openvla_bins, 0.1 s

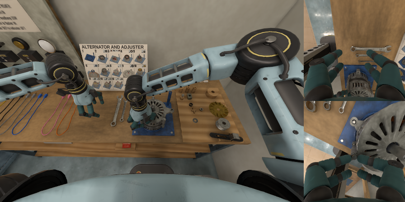R -41 103 500, 4 64 77, 86 -42 30, 10, tips 19 -13 109, 19 13 109, -19 13 109, -19 -13 109. L -258 33 483, 0 58 82, 1 -82 58, 55, tips 19 35 132, 19 -36 131, -19 -35 131, -19 35 131. Base. Head 0 54. Camera 577, 0 -58 -81

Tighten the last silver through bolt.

127 128 128 128 129 129 1 128 128 128 128 128 128 128 128 128 128 128 128 128 128 128 128 128 128 125 128 128 128 128 128 128 128 128 128 128 128 128 128 128 128 128 128
